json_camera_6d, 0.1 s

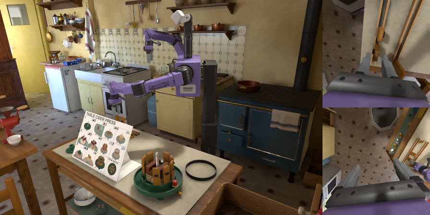R -94 -393 1929, 4 94 35, -14 35 -93, 94. L -344 44 1785, 4 94 35, -62 30 -73, 34. Base. Camera 794, -4 -94 -35
{"right": {"position": [-0.094, -0.393, 1.929], "rotation": [0.990, 0.013, -0.141, -0.136, 0.353, -0.926], "gripper": 0.094}, "left": {"position": [-0.344, 0.044, 1.785], "rotation": [0.787, 0.181, -0.589, -0.615, 0.300, -0.729], "gripper": 0.034}, "base": [0.000, 0.000, 0.000]}

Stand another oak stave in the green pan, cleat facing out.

{"right": {"position": [-0.094, -0.393, 1.929], "rotation": [0.990, 0.013, -0.141, -0.136, 0.353, -0.926], "gripper": 0.094}, "left": {"position": [-0.343, 0.069, 1.794], "rotation": [0.787, 0.183, -0.589, -0.615, 0.299, -0.730], "gripper": 0.034}, "base": [0.000, 0.000, 0.000]}
